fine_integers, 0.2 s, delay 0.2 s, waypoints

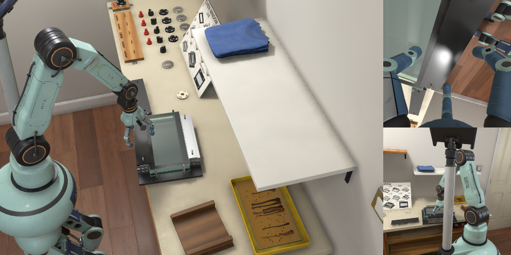R 355 134 106, 8 -1 -100, -98 18 -8, 96, tips 0 -56 147, 49 28 146, -49 28 147. Base. Camera 318 -1151 1491, 14 67 -73, 97 -23 -3
35540,13380,10633,-19828,23685,-934,9634,0,-5643,14695,4857,2824,14647,-4859,2763,14678,0,0,0

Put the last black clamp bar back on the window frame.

36404,21396,11633,-10434,29361,-1028,9855,0,-5728,14691,4956,2873,14641,-4963,2803,14671,-5,7,1
